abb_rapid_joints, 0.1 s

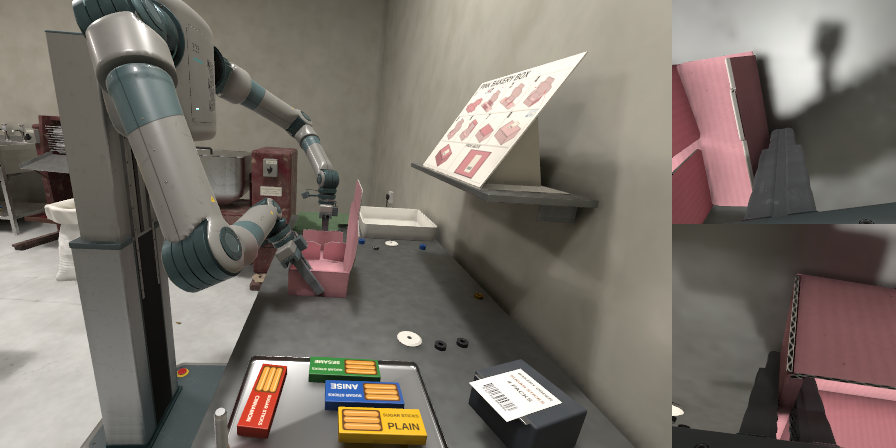R joints 25 26 -84 115 -8 -91 87, 442 -74 26, 59 -4 -81, 6 100 -1, 9. L joints 64 50 -110 105 64 -51 61, 463 271 23, -2 -14 -99, 6 99 -14, 0. Torso joints 879. Base. Camera 418 -889 461, 7 96 -28, 100 -6 6
T_ROB_R: MoveAbsJ [25.2,26.1,-84.0,115.5,-8.5,-90.7,87.2], vmax, fine, tool0;
T_ROB_R: g_MoveTo 9.1;
T_ROB_L: MoveAbsJ [63.9,50.3,-110.0,105.4,63.7,-51.4,61.1], vmax, fine, tool0;
T_ROB_L: g_MoveTo 0.0;
Set_torso [878.5];
Set_base [0.0,0.0,0.0];

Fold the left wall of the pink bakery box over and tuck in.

T_ROB_R: MoveAbsJ [25.2,26.0,-84.0,115.4,-8.4,-90.7,87.2], vmax, fine, tool0;
T_ROB_R: g_MoveTo 0.0;
T_ROB_L: MoveAbsJ [63.4,46.1,-111.0,105.7,56.7,-58.6,69.3], vmax, fine, tool0;
